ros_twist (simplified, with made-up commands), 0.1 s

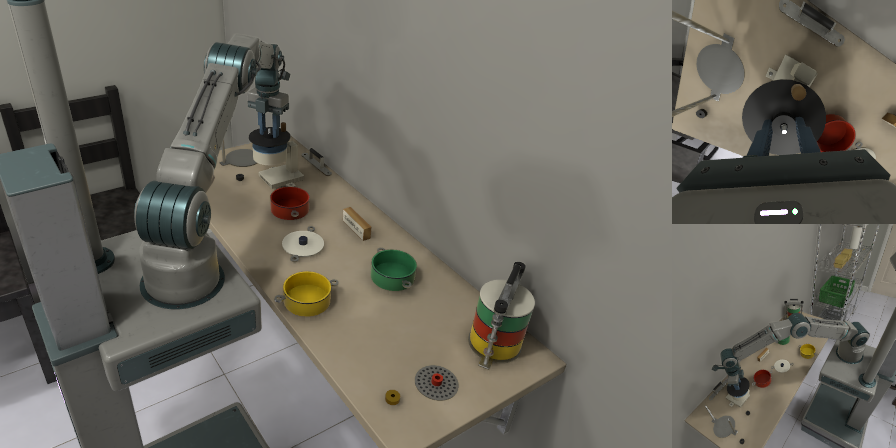R 527 507 170, 1 -1 -100, 53 -85 1, 33. Base. Camera -207 -902 957, 47 67 -58, 83 -55 4

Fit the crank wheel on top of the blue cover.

twist: {linear: {x: 0.000, y: 0.000, z: 0.000}, angular: {x: 0.00, y: 0.00, z: 0.00}}
gripper: {position: 0.048}
cmd_vel: {linear: {x: 0.000, y: 0.000}, angular: {z: 0.00}}
